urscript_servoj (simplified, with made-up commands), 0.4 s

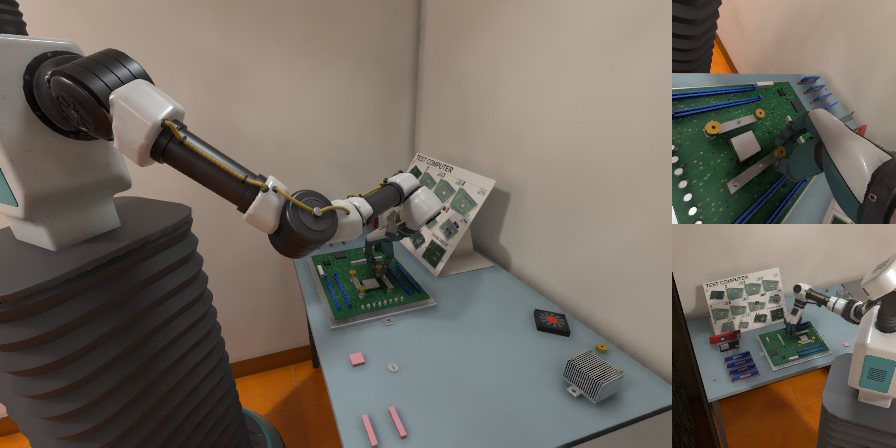R joints 21 43 66 78 -92 -89, 416 -450 57, 1 4 -100, 28 96 4, 14, tips 15 32 124, 24 60 126, 7 61 125, -10 40 66, -21 39 59. Torso joints 424. Base. Camera -276 -680 510, 81 42 -41, 43 -90 -6
servoj([0.3664, 0.7481, 1.1439, 1.3694, -1.5992, -1.5467])
rq_move(217)
set_thumb([0.015, 0.032, 0.124])
set_index([0.024, 0.060, 0.126])
set_middle([0.007, 0.061, 0.125])
set_ring([-0.010, 0.040, 0.066])
set_little([-0.021, 0.039, 0.059])
set_torso([0.424])
set_base([0.000, 0.000, 0.0000])

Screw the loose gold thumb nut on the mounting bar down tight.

servoj([0.2018, 0.8210, 1.3167, 1.4392, -1.3654, -1.2760])
rq_move(255)
set_thumb([0.015, 0.036, 0.124])
set_index([0.023, 0.054, 0.125])
set_middle([0.007, 0.058, 0.125])
set_ring([-0.010, 0.040, 0.065])
set_base([0.000, 0.000, -0.0003])
